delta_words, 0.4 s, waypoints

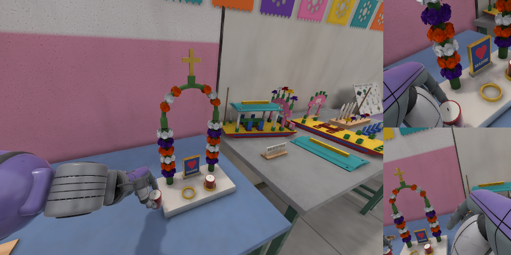R 349 89 130, -77 63 10, -5 -21 98, 36, tips 15 12 125, 15 81 126, 6 44 74, -10 40 66. L -108 352 270, 33 94 7, 13 3 -99, 19, tips 15 -22 125, 15 -69 126, 6 -44 65, -10 -42 57. Base. Head -6 26. Camera 450, 0 43 90, 100 0 0

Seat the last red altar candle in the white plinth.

R left 1 tipaway 0 close 1t500500500i500500500m500500500r500500499 L right 80 down 15 away 55 ccw 8 close 14t501493499i501508499m500500500r500501501 B500500500 E505504
